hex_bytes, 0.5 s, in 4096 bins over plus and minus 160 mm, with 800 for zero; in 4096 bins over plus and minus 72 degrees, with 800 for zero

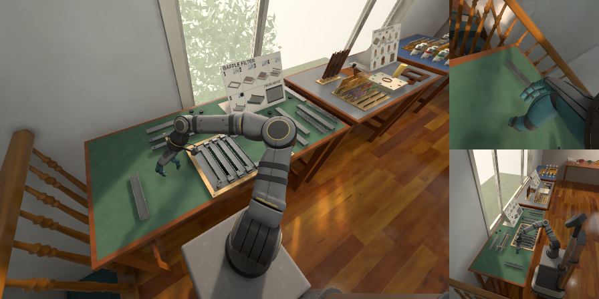R -217 574 377, 1 100 0, -86 1 -51, 43, tips 12 11 105, 18 67 105, 3 67 105. Base. Camera 651, 0 76 65, 100 0 0

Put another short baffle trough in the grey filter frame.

7BBD688817FE80180C759800800800800800800800800800800800800
